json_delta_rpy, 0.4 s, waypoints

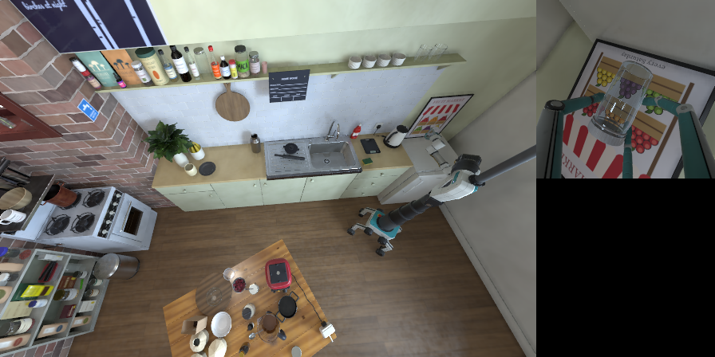R 216 -917 187, 30 -90 -31, 95 31 1, 67, tips 0 -50 200, 30 22 201, -26 20 200. Base. Camera 613 1291 1698, 35 -36 -87, -76 -65 -4

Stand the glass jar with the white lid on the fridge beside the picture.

{"arm": {"position": {"x": -10.5, "y": -37.9, "z": -72.1}, "rotation": {"roll": -0.3, "pitch": 0.3, "yaw": -1.4}, "grip": 0.30, "thumb": {"thumb_x": 0.0, "thumb_y": 22.4, "thumb_z": -2.8}, "index": {"index_x": -7.8, "index_y": -10.9, "index_z": -1.8}, "middle": {"middle_x": 11.1, "middle_y": -16.6, "middle_z": -4.1}}, "base": {"forward": 0.0, "left": -0.1, "turn_left": 0.0}}
